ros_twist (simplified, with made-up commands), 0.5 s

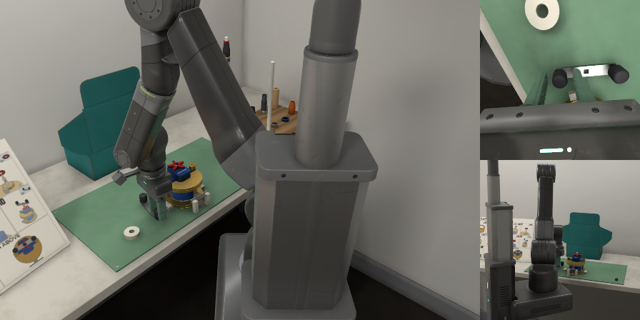R 271 305 26, 0 0 -100, 77 64 0, 38. Base. Camera -548 95 703, 85 -1 -53, 0 -100 2

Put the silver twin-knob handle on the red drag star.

twist: {linear: {x: 0.001, y: 0.000, z: -0.003}, angular: {x: 0.01, y: 0.00, z: 0.00}}
gripper: {position: 0.010}
cmd_vel: {linear: {x: 0.000, y: 0.000}, angular: {z: 0.000}}
